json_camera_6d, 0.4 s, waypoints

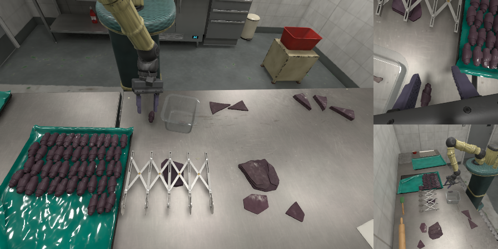R -160 -61 713, -10 90 43, -87 12 -47, 56. Camera 670, 9 -61 -79
{"arm": {"position": [-0.160, -0.061, 0.713], "rotation": [0.477, 0.420, -0.772, -0.873, 0.123, -0.473], "gripper": 0.056}}

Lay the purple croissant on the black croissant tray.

{"arm": {"position": [-0.180, -0.065, 0.750], "rotation": [0.303, 0.207, -0.930, -0.953, 0.077, -0.293], "gripper": 0.056}}
